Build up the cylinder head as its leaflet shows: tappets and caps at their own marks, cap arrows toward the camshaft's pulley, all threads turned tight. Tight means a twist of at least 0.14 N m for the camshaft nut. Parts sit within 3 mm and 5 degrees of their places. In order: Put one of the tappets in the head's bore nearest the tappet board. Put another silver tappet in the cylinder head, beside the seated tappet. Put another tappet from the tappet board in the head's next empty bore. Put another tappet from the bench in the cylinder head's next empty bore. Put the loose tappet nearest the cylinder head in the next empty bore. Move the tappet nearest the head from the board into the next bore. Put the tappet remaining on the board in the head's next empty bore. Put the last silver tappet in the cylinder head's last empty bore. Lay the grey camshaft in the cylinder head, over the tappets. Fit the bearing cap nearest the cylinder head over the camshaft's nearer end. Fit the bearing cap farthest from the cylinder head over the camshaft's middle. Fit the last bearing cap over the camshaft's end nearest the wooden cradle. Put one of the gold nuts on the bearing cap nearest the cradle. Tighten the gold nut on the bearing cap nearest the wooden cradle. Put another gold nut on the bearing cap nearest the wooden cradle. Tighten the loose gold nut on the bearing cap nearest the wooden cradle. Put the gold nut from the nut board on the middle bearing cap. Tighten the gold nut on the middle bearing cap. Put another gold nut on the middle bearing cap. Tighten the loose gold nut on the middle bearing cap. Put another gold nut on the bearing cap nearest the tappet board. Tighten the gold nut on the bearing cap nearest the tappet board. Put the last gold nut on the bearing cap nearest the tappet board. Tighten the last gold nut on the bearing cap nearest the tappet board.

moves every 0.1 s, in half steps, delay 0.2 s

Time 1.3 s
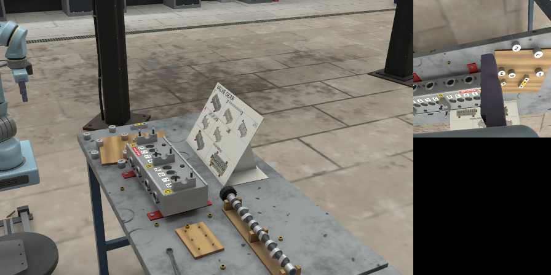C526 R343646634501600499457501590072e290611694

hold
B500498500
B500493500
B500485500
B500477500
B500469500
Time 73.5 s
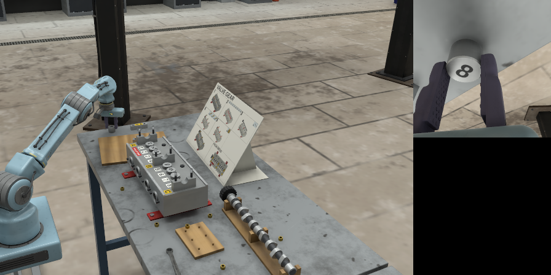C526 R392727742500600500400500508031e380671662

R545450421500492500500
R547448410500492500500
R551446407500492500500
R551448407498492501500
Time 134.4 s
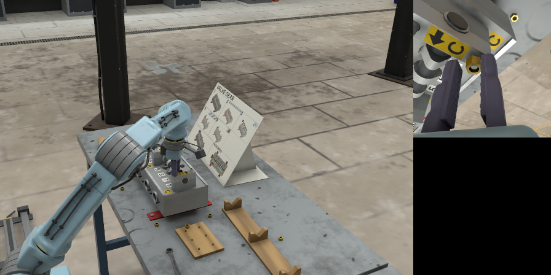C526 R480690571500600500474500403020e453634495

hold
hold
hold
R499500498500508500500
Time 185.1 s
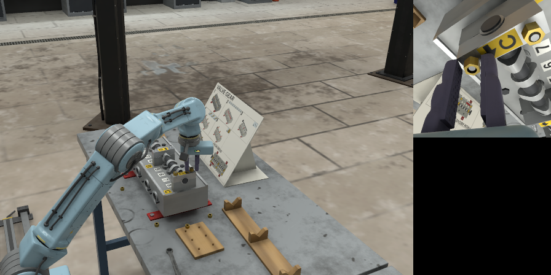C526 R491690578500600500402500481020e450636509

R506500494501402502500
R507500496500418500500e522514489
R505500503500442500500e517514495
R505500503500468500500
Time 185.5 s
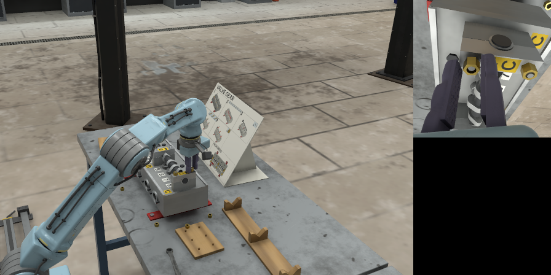C526 R492690577500600500440500420020e453637506

R501500502500488500500
hold
R502500499
R502500499500500500480
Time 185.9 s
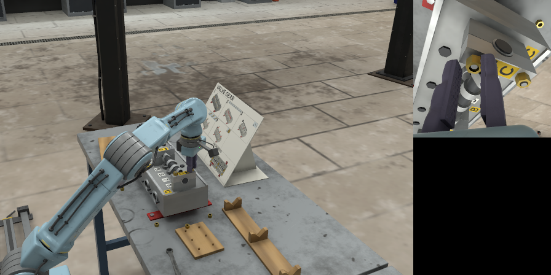C526 R492690577500600500458500409020e455639505

R500500500
hold
hold
R500500500500502500500
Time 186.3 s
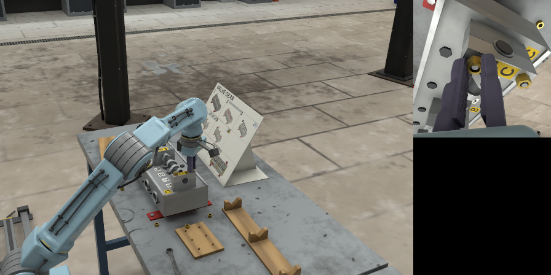C526 R492690577500600500459500409013e455639505

R498500501500514500500
R498500501500530500500
R497500503500556500500e483490512
R497500503500584500500
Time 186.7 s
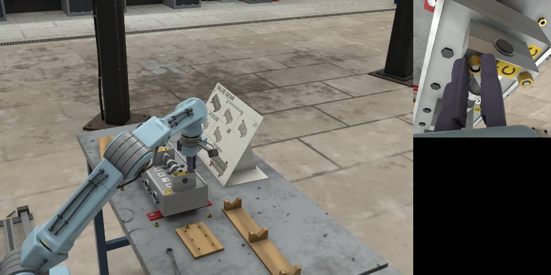C526 R492690577500600500452500412012e455639505

R497500505498600501500
R497500505497602499500
R500500506497604499500
R500500506499604498500
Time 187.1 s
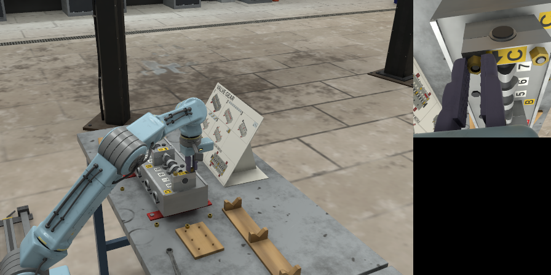C526 R492690578500600500409500458012e451637508

R502500506499602498500
R504500505500602500500
R504500505499602498500
R506500505497604499500
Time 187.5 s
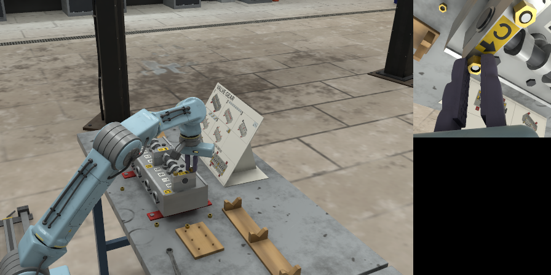C526 R491690579500600500406500534012e448635511

R508500504498604501500e496502514
R507500502499604498500
R509500501499604498500
R508500500497606499500
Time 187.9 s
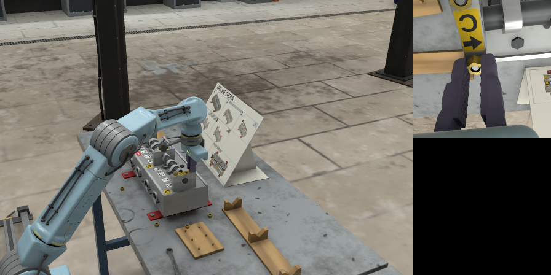C526 R492690580500600500458500591012e445635514

R508500500497608499500
R508500498499608498500
R507500496499606498500e492500507
R506500494497608499500
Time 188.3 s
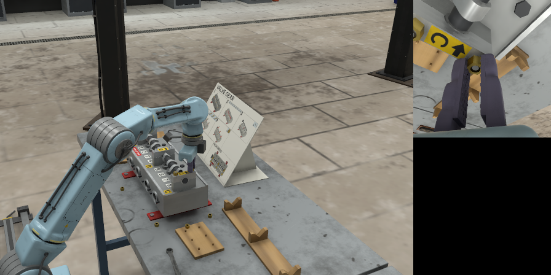C526 R493690580500600500536500593012e443635517

R506500494500610500500
R504500492499608498500
R504500492497608499500
R501500491497610499500
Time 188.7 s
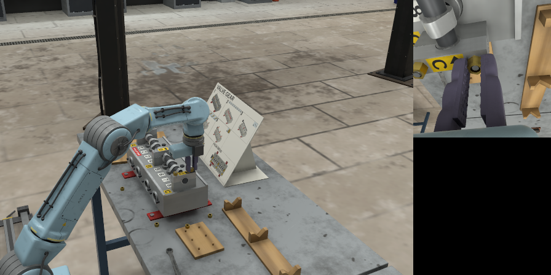C526 R494690580500600501593500538012e440634519

R501500491499608498500
R500500492499608498500
R500500492499602498500e487494506
R498500494499578498500
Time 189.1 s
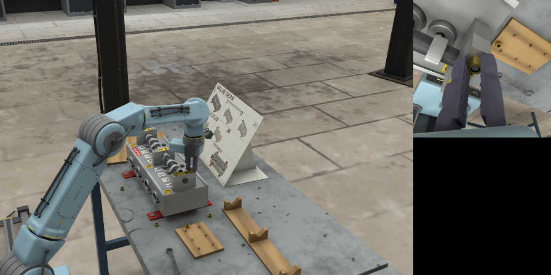C526 R494690578500600500591500458012e436633522

R501500496500550500500
R501500496500522500500
R501500497
hold
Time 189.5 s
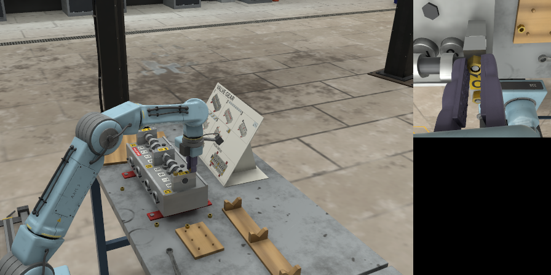C526 R494690578500600500559501419012e434633523

hold
R501500497500500500510
R501500497498500501508
hold
hold
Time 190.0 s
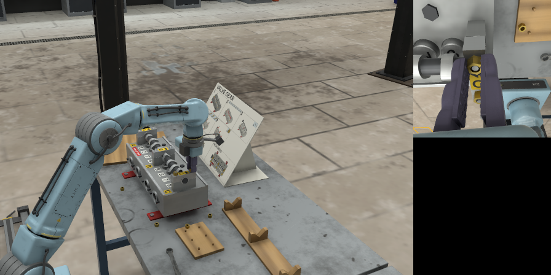C526 R494690578500600501558501418016e434633523

R500500500502496499500
R503500497502480499500
R507500496500460500500
R507500502500432500500
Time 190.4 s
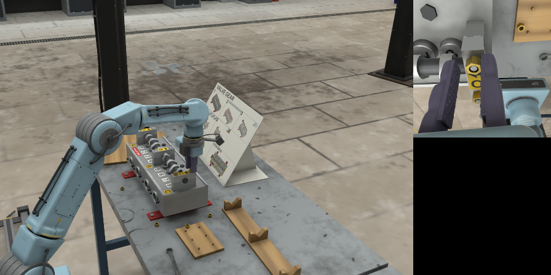C526 R494690578500600500559500419020e434633524

R504500507500408500500
R504500507500396500500
R503500510501394502500
R501500510501392502500
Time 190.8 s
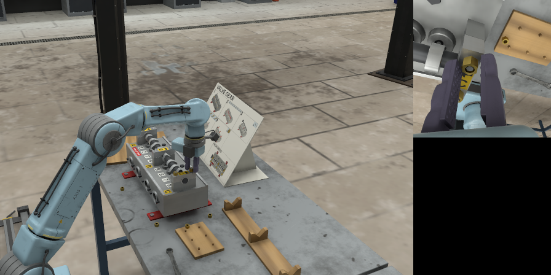C526 R495690578500600500590500456020e436633522

R499502509500390500500
R494500508500392500500e517506488
R494500508501392502500e519506488
R494500506501394502500e515504489
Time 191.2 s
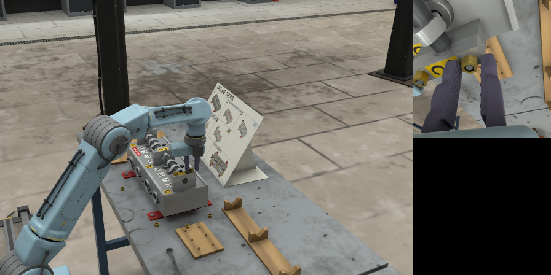C526 R496690580500600500594500535020e440635521

R492500507500392500500
R491500505500390500500
R492500500501392502500
R491500499501392502500
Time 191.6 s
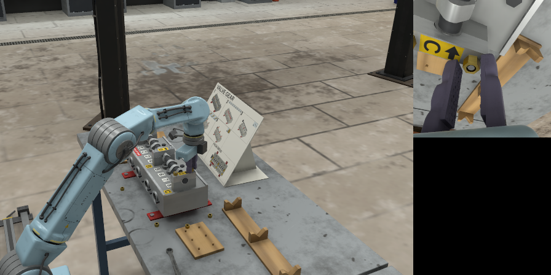C526 R494690581500600500539500592020e443635518

R491500499501392502500
R491500497500394500500
R492502494502394499500
R493500492503392501500e514500477
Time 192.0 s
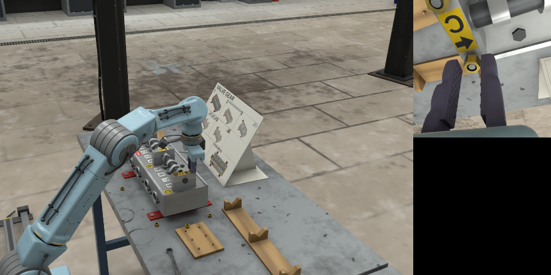C526 R492690581500600500458500591020e445636515

R495500491501394502500e516502478
R498500492500398500500e514502483
R498500492500396500500
R501500491501398502500
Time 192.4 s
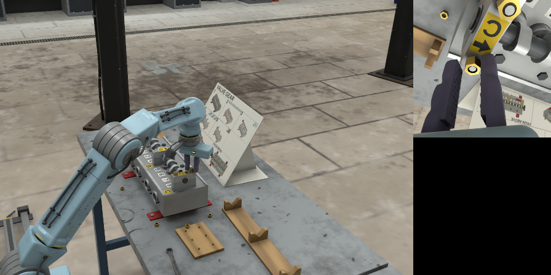C526 R491690579500600500406500534020e448635511

R503500491503396501500
R504500492503396501500
R504500492502398499500
R506500498500414500500
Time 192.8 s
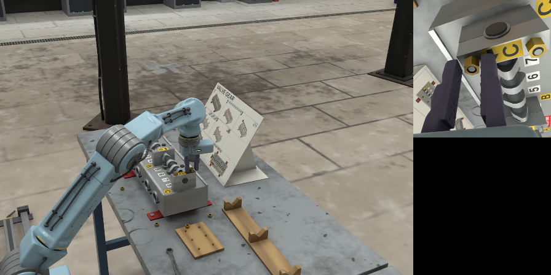C526 R491690578500600500409500458020e450636508

R506500500500438500500
R506500505500464500500
R504500501500484500500
R500500500
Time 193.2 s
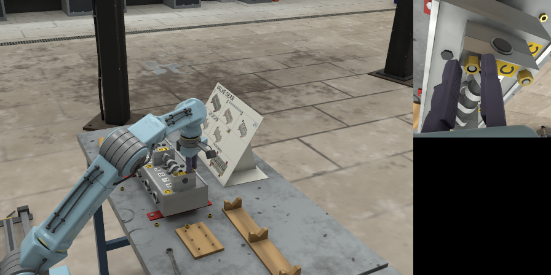C526 R492690577500600500452500412020e453637506

hold
hold
R500500500500502500480
Re507504496
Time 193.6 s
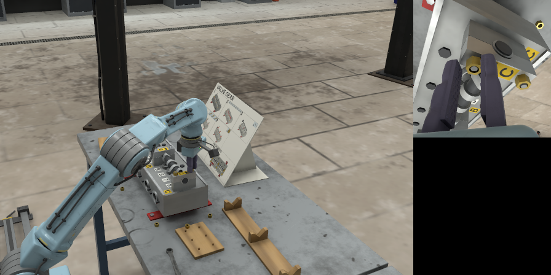C526 R492690577500600500459500409020e453638506

hold
hold
hold
hold
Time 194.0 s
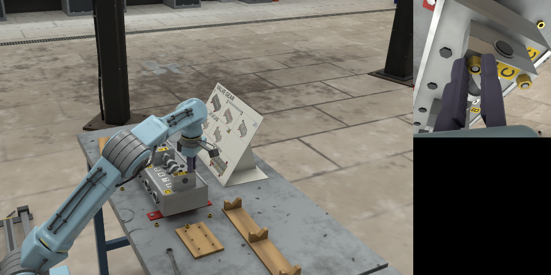C526 R493690577500600500458500409012e454638506

R497500499500508500500
R498498501500526500500
R496498501500552500500
R497498503500580500500
